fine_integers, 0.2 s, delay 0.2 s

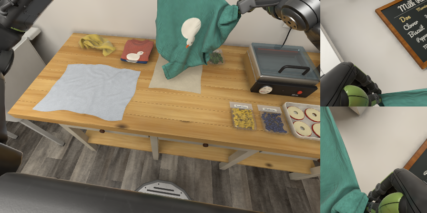R 639 -165 1210, 60 11 -79, 78 14 61, 0, tips 15 42 124, 23 53 126, 3 48 125, -13 47 121, -28 49 110. L 643 91 1337, 70 -36 -61, -55 27 -79, 0, tips 17 -45 125, 21 -57 127, 4 -45 125, -12 -47 122, -28 -49 110. Base. Head 8 56. Camera 107 10 1426, 54 8 -83, 14 -99 0
63862,-16454,120995,16878,20239,6912,0,1475,4236,12446,2259,5302,12650,297,4758,12541,-1295,4743,12130,-2788,4924,10955,64345,9078,133746,-13047,21011,-10401,0,1659,-4474,12468,2142,-5684,12722,395,-4546,12469,-1230,-4695,12188,-2798,-4868,10951,0,0,0,1405,9765

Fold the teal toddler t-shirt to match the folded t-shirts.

62842,-18587,120741,17177,20058,6684,0,2169,8495,9699,1753,2454,11200,568,3502,11773,-1295,4737,12130,-2774,4977,10953,65861,6349,133831,-12713,21360,-10544,0,2144,-8718,9701,1900,-2720,11277,525,-3420,11808,-1230,-4768,12186,-2788,-4908,10950,0,-3,0,1386,9765
